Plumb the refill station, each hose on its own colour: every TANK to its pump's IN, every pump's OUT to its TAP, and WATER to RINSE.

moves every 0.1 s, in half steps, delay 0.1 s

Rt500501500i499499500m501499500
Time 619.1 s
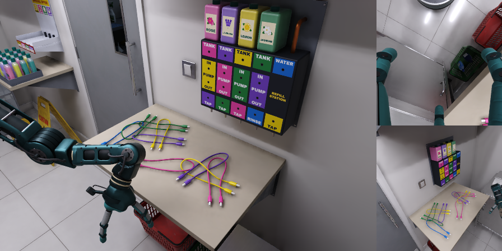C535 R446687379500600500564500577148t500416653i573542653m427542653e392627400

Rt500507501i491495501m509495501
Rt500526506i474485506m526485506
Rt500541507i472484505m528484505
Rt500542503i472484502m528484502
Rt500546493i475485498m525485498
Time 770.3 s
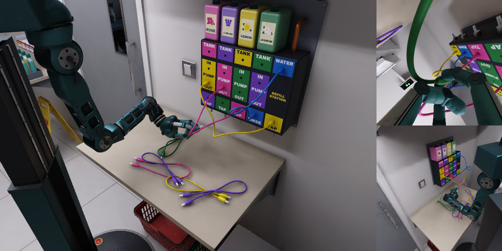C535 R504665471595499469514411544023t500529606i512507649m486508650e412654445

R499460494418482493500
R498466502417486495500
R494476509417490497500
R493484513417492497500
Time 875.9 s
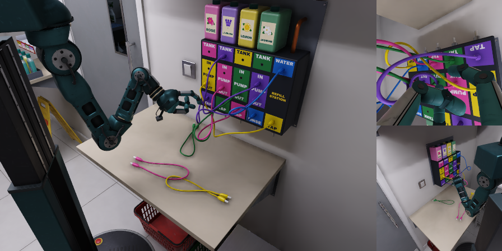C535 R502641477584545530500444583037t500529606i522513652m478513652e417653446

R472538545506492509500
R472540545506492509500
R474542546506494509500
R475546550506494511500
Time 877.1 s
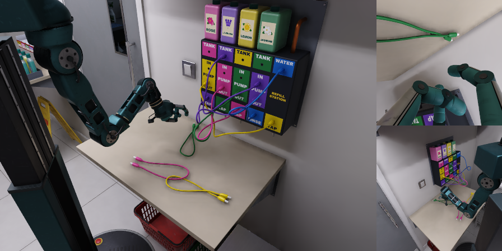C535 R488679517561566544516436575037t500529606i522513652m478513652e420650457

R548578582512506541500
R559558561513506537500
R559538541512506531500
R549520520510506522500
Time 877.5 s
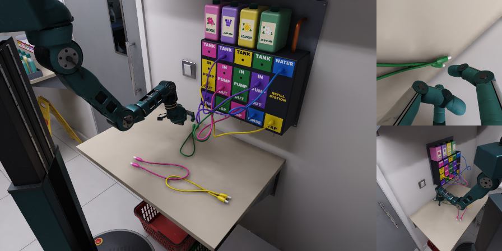C535 R496694533543577547536438569037t500529606i522513652m478513652e436640470

R533508509507504514500
R516500501
R506500499
R500500500500500500500
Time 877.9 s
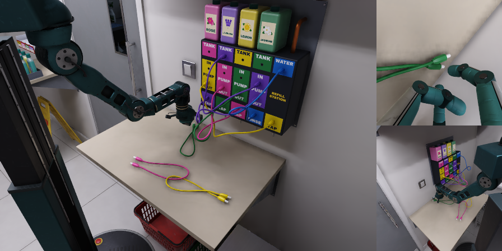C535 R502696535538579549543438566037t500529606i522513652m478513652e441637472

hold
R502500500500502502500
R507506508501512504500
R515512515505526505500
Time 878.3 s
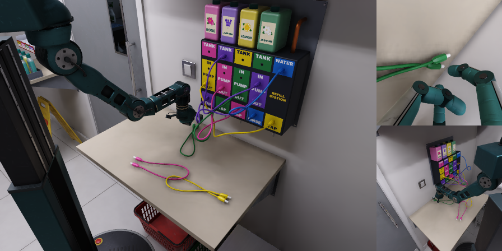C535 R502696535538579549544439565037t500529606i522513652m478513652e441636472

R517520524505534503500
R515530524504534499500
R510534520502528498500
R504534511502520498500
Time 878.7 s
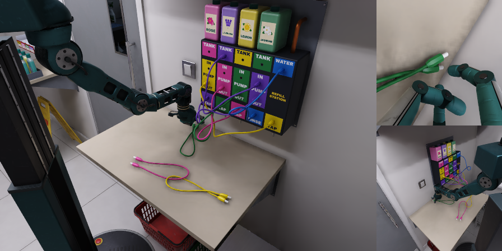C535 R506701539547578541559437551037t500529606i522513652m478513652e445630479

R501526504
R498520498500502500500
R496508499500496500500
R494504499498492502500
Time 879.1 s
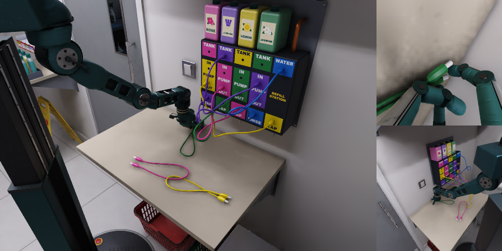C535 R506706540550578539562437547037t500529606i522513652m478513652e446628481

R490502498498488502500
R488500498498486502500
R488500489497486504500
R490498481495486505500
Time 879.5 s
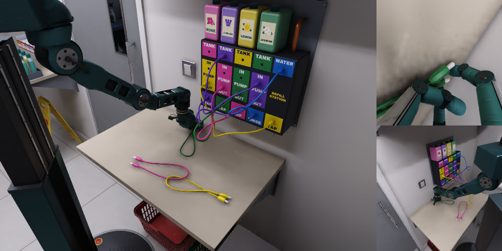C535 R504707540546579542558438553037t500529606i522513652m478513652e445630479

R490498478494484507500i500500501m501500501
R492498478494482507500
R496500481497480504500
R499502484498482502500m501500499
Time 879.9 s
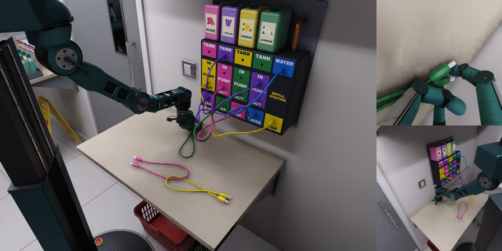C535 R502706536537582544554443562037t500529606i523513653m478513653e445632476

R502502490500488500500
R505502495m501500498
R504500499i499499499
Rm499500500
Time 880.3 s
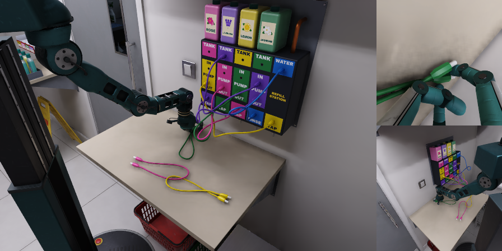C535 R502706534534582546549443566037t500529606i523513653m479512651e445633475

Ri497498498
hold
Rm500500501
Ri500500501
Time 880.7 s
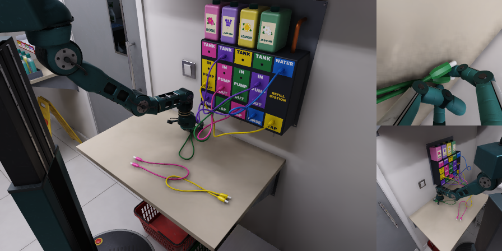C535 R503706534534582546549443566036t500529606i521512651m478513652e445632475

Ri501501501
hold
R497500493498494500500
R493502486498488500500
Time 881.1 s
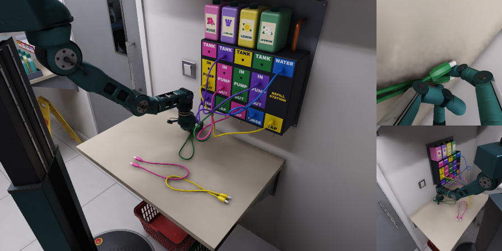C535 R503706534534582546549443566036t500529606i521512652m478513652e445632475

R490502480500488500500
R488500479500490500500
R494500489i501500500
R502500500m499500500
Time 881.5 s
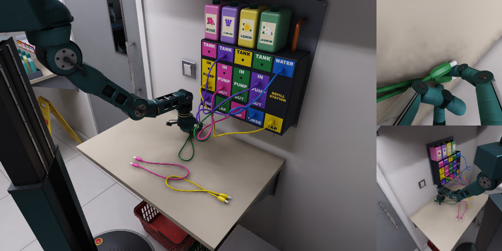C535 R500706530530582548543443570037t500529606i522513652m478513653e443636471

hold
hold
hold
hold
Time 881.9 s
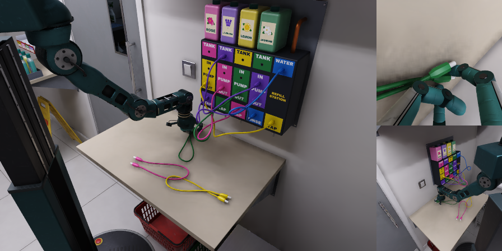C535 R501706531530582548543443570037t500529606i522513652m478513652e443635472

R507502495500504500500i499500500
R516502491502510500500
R524502485502512500500m501500500
R523502480500510500500
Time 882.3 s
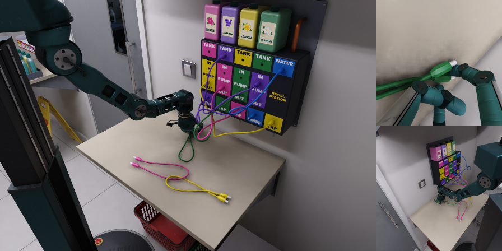C535 R503706530532582548546442568037t500529606i522513652m478513652e445635471

R512502482
R501502486500500500500
R492502488500496500500m499500501
R488502489500496500500
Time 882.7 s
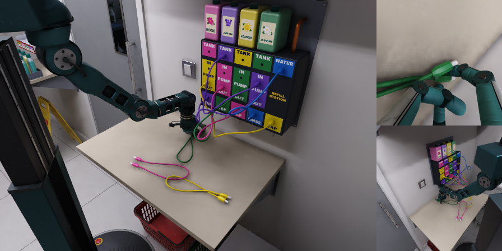C535 R505706526534582547548442566037t500529606i522513652m478513652e444636469

R489502492
hold
R498502500m502499498
Rm503498498
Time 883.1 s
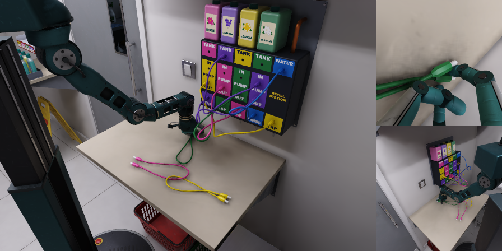C535 R504706525533581548546442567038t500529606i522513652m477513653e443638468

Rm504498497
Rm502499499
R498500500500498500500i500500501m499500501
R497500495498496500500i501500501
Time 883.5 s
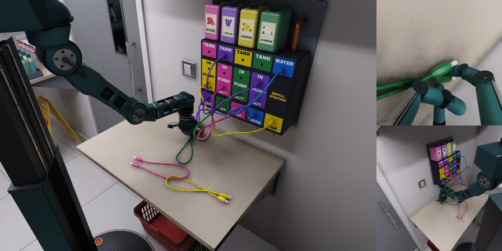C535 R503706525533582548546442567035t500529606i522513652m480512651e443638468

R495498493496494499500
R494500491498492500500
R492500488500492500500i499500499
hold
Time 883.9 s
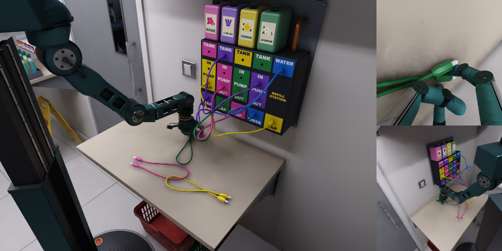C535 R502706523531582548543443570037t500529606i523513653m478512652e442639466

Ri498499498
hold
Ri499500500
Ri500500501
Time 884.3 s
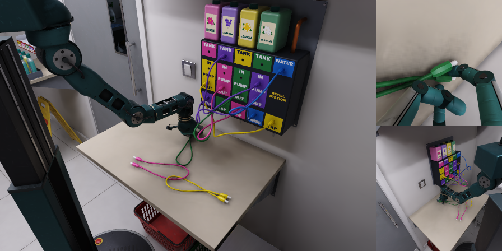C535 R502706523530582548543443570036t500529606i521512652m478512652e441639466

Ri501500501
hold
Ri492495500m515491498
Ri480488492m522487489
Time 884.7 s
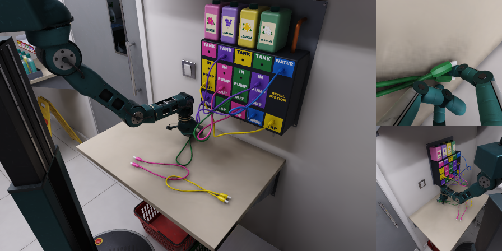C535 R502706523530582549542443570033t500529606i521512653m481511652e441639466

Ri477487486m523487486
Ri477487485m522487484
Ri477487485m522488483
Ri478487485
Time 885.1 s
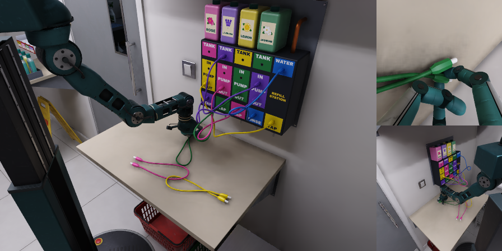C535 R502706523531582549542443570023t500529606i515509651m490506649e441639466

hold
hold
hold
Ri477486484m520489485
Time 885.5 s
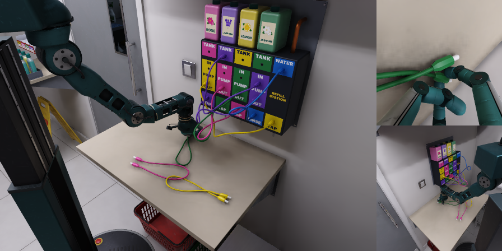C535 R502706523531582549543443570022t500529606i516509651m490506648e441639466

hold
hold
Ri510506500m489506498
Ri513507499
Ri512507498m489506497
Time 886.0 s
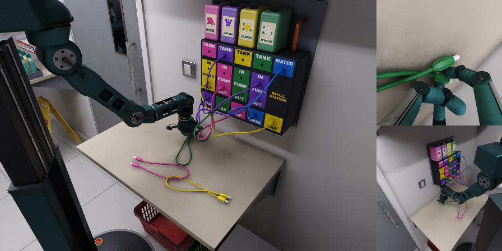C535 R502706523530582548543443570027t500529606i519511650m487507646e441639466

Ri507504500m486508501
Ri499499502m494504505
Ri495497503m500500505
Rm503498504
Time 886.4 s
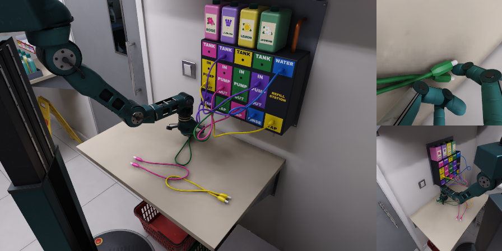C535 R502706523530582548543443570042t500529606i526515652m475515649e441639466

Rm503498503
hold
hold
R495500497500506498500
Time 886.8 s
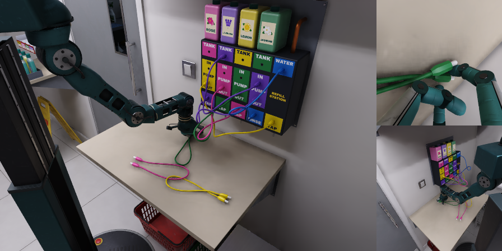C535 R502706523530582548543443570038t500529606i523513652m478513652e441639466

R489500494502514498500
R483500492505518497500
R485498495505516497500
R489500496502510498500
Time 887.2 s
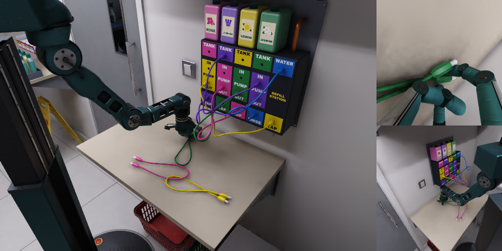C535 R500706522537580547548440564037t500529606i523513652m478513652e437643463

hold
hold
hold
hold
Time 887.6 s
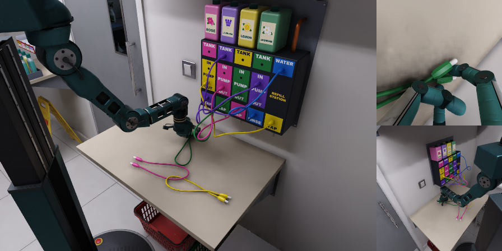C535 R499706522538580546550440563037t500529606i523513652m478513652e436643463

hold
R500500500
hold
hold
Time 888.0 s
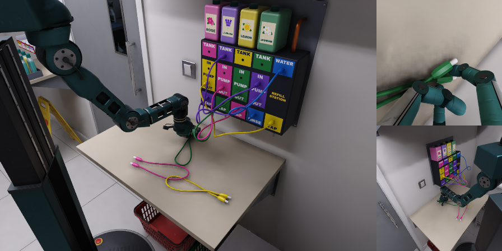C535 R499706522538580546549440563037t500529606i523513652m478513652e436643463

hold
Ri487493500m512493500
Ri478488490m521488490
Ri477487487m522487488
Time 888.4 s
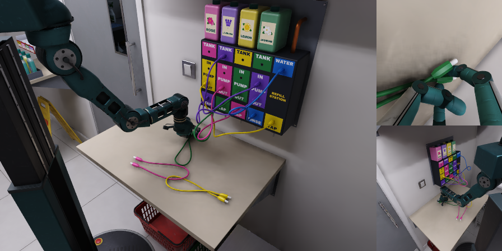C535 R499706522538580547549440563029t500529606i518510653m483510652e436643463

Ri477487485m522487484
Ri478487484m522487484
hold
hold
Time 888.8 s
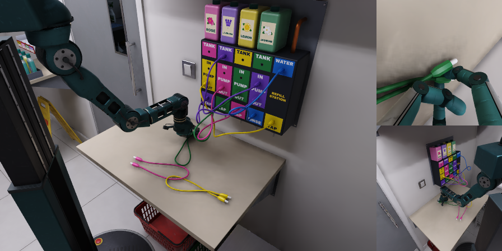C535 R499706522538580547549440563023t500529606i514508651m488507649e436643463

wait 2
R489488502498500498500
R475476501494500491500
R455458499485500472500
R442442492477500452500
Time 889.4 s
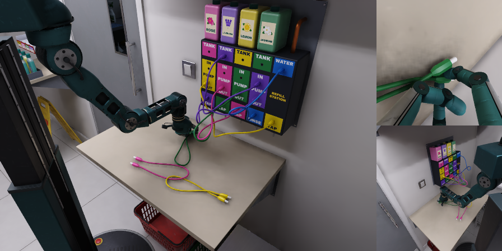C535 R496703521542580544547440565023t500529606i514508651m488507649e430646462

R450416483479502434500
R470394475483502425500
R492378472489502424500
R504372472493502427500
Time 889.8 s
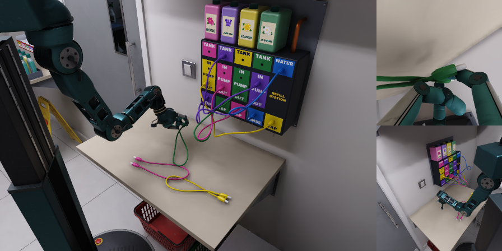C535 R488684517574558534518434573023t500529606i514508651m488507649e414652454

R508368473496502432500
R506366473497502436500
R504364472496502440500
R500366469494502441500
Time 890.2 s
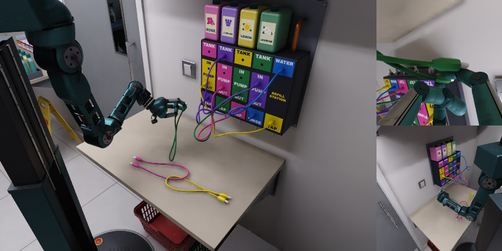C535 R490656512593520532488435575023t500529606i515509651m489506649e409654448

R497366467492504443500
R493368464489506445500
R488368461487510446500
R484372458484512448500
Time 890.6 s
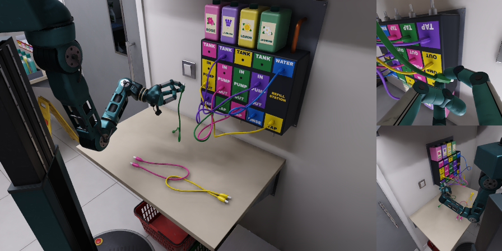C535 R489628504595485529468449579022t500529606i515509651m490506648e407654445

R478372457482516449500
R475374454478520450500
R470376451473526451500
R466380446471530453500
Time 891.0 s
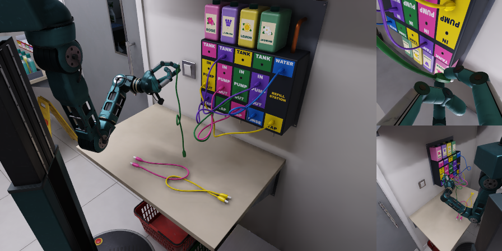C535 R484601495587457522464473589023t500529606i515509651m490506648e407654444

R463384445469538455500
R463392445466542458500
R465410454468542467500
R469430461475538474500
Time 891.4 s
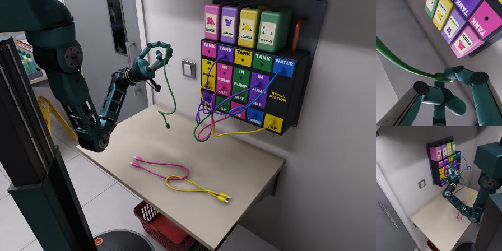C535 R476577483576436513485503599023t500529606i515509651m490506648e408654445

R479454475483528482500
R489472485490520490500
R495488493495510495500
hold
